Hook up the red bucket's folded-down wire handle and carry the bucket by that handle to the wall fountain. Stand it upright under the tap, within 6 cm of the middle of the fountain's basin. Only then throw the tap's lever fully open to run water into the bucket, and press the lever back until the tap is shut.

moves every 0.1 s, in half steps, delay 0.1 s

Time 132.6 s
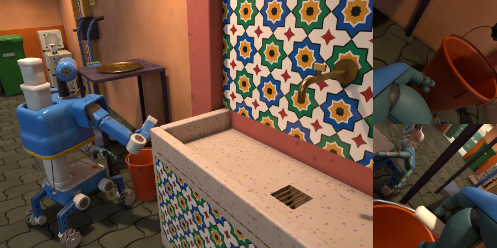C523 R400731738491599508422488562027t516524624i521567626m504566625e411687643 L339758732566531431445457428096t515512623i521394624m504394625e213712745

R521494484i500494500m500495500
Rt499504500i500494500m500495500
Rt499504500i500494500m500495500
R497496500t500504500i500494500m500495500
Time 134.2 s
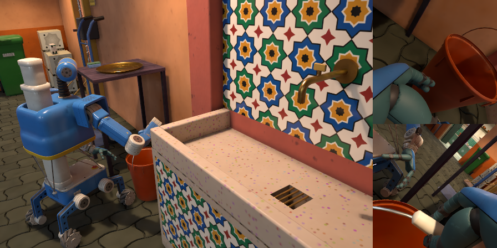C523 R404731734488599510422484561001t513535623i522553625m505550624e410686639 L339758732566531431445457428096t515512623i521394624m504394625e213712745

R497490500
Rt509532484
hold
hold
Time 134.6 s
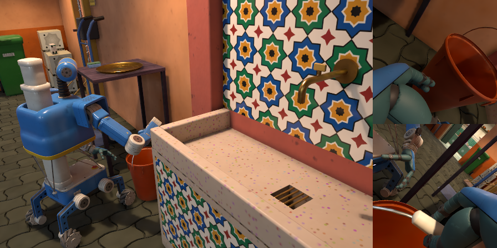C523 R404730734488599510422484561001t513535623i521553625m504550624e410686639 L339758732566531431445457428096t515512623i521394624m504394625e213712745

R501484499
R503470497501500501500
R504452496503502503500
R506438497503504503500
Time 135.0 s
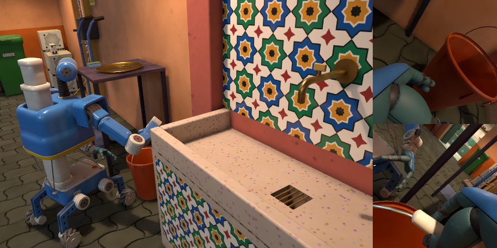C523 R404729734488599510422484561001t514535623i521553625m504549623e411685639 L339758732566531431445457428096t515512623i521394624m504394625e213712745

R507428507504510504500
R508422518509518505500
R505422532510528507500
R507424542512536508500t508532485i497475487m500493496
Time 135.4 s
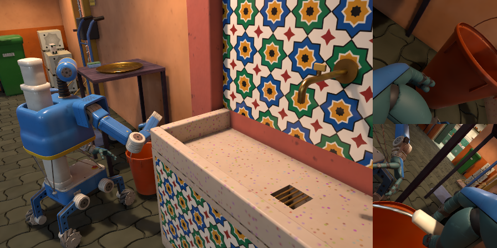C523 R406717736485598514427480565001t514536623i521553625m504549623e412682638 L339758732566531431445457428096t515512623i521394624m504394625e213712745

R507424548512540508500
R511424546512540508500
R514424546513540507500
R517426546514540508500
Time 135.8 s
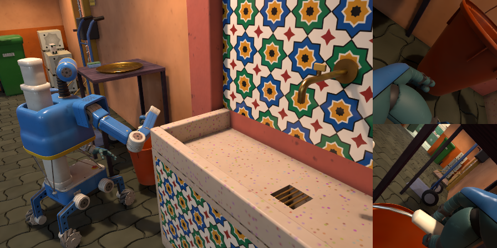C523 R408703744485596524446472579000t515536623i522553625m504549623e413680638 L339758732566531431445457428096t515512623i521394624m504394625e213712745

R520426543516542507500
R522426540516542504500
R526428539517540502500
R529428539517540502500
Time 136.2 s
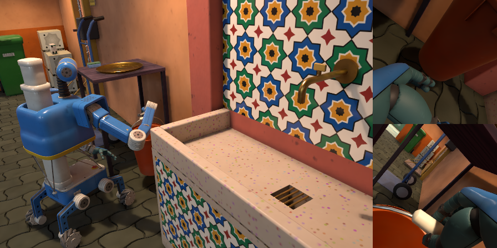C523 R412690753489593536470462588000t515536623i522553625m504549623e414678638 L339758732566531431445457428096t515512623i521394624m504394625e213712745

R531428537517540502500
R532428536518540501500i497476487m501496498
R533434532516538501500
R532442527514532500500
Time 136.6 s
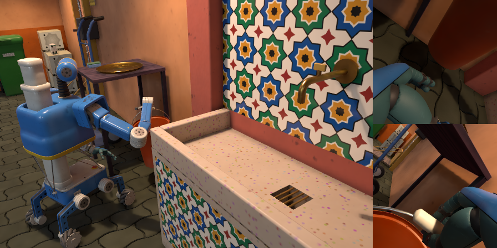C523 R418677761498588547495453588000t516538622i522552625m504548622e417675641 L339758732566531431445457428096t515512623i521394624m504394625e213712745

R525452521511526500500t505528487
R516466515508518500500
R507478507
R501490501503504500500
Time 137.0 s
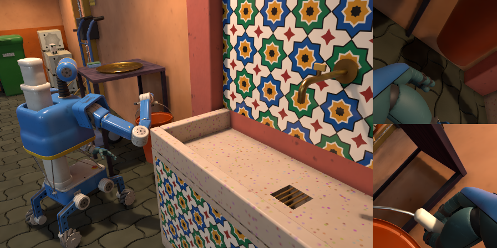C523 R424668766507584554510446584000t517540621i521552624m504547622e418675645 L339758732566531431445457428096t515512623i521394624m504394625e213712745

R499494499
hold
Rt504526488i498475487
hold
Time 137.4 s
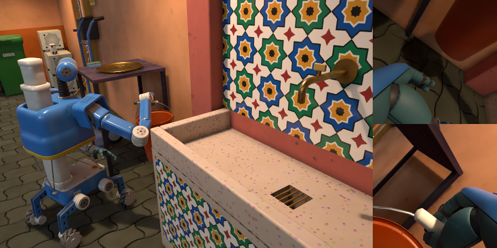C523 R424667766508583555512445583000t516540621i521552624m504547622e418675645 L339758732566531431445457428096t515512623i521394624m504394625e213712745

hold
R496498499499500499500
hold
hold
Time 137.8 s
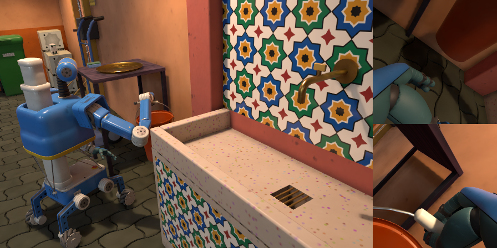C523 R424667766508584554512445583000t516540621i521552624m504547622e418675645 L339758732566531431445457428096t515512623i521394624m504394625e213712745

hold
hold
R499490499 L500494500
R499482499e501486499 L500486500e502488504
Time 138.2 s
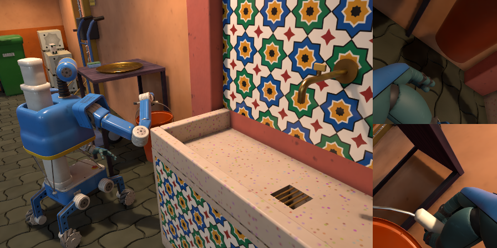C523 R424668766508584554512446583000t516540621i521552624m504547622e418675645 L339758732566531431445457428096t515512623i521394624m504394625e213712745

R499472499e501476499 L500476500e502476504
R496462499e499466499 L499466499e500464503
R496456499e500460500 L499460499e500458500
R496446499e500452500 L499448499e500452500
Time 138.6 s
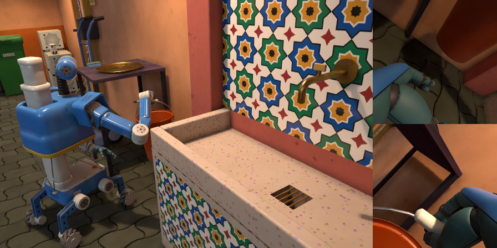C523 R424664766508584554512446583000t516540621i521552624m504547622e418672645 L339754732566531431445457428096t515512623i521394624m504394625e213708746

R499440499e501446501 L497442500e499450499
R499434499e504444501 L497436500e496450499
R499440499e503448503 L499444499e499454499
R497444500t503526488i498474486m500497499e501452501 L500448500e500454500
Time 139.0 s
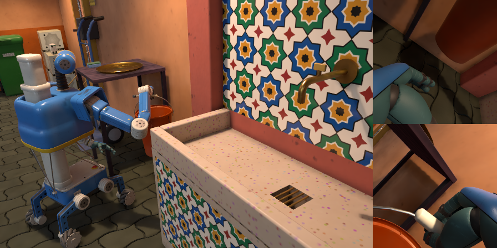C523 R424654766508584554512446583000t516540621i521552624m504547622e419662645 L339744732566531431445457428096t515512623i521394624m504394625e213699745

R497448500e500454500 L500452500e501454501
R496446499e500452500 L499450501e500452500
R496446499e500450500 L499448501e500452500
R496448499e500452500 L497450500e500452500
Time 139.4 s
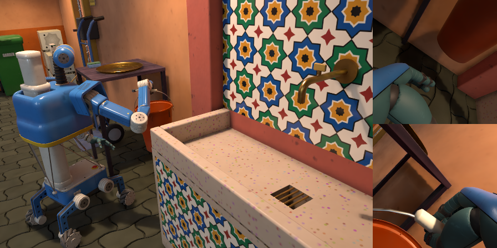C523 R424644766508584554512446583000t515540621i521552624m504548623e419653646 L339734732566531431445457428096t515512623i521394624m504394625e213690745

R499448499e500452500 L499450499e501454501
R499448499e500454500 L499452499e501454501
R499448499e500454500 L500452500e501454501
R496448499e500452500 L499452499e500454500
